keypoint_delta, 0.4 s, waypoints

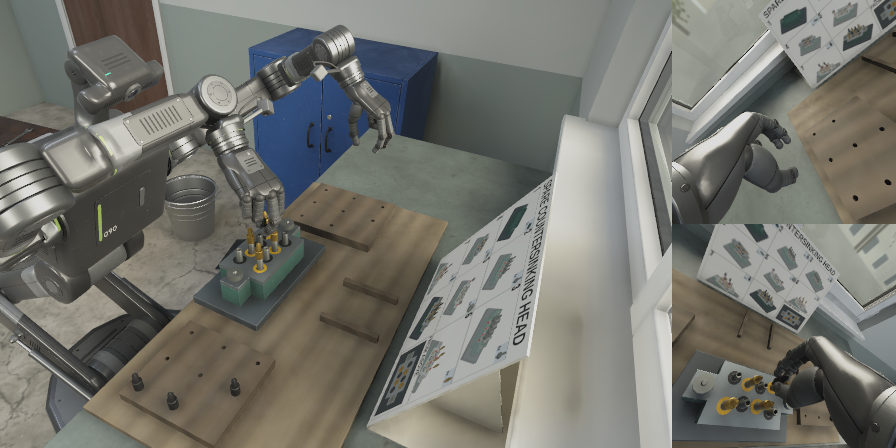R -102 481 636, 1 100 -6, 74 -5 -67, 6, tips 15 35 124, 24 55 125, 6 56 125, -10 42 56, -22 42 51. L 95 470 945, 0 100 0, -89 0 45, 37, tips 15 -21 124, 24 -72 125, 6 -73 125, -10 -40 66, -21 -39 60. Base. Camera 633, 3 60 80, 100 -5 0

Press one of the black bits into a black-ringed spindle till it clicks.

R500515501506500495497500502t499508498i499496499m500495497r500500500l501499500 L500500499503499498495499502t501500500i500500501m499501500r500500499l500500499 B500500500
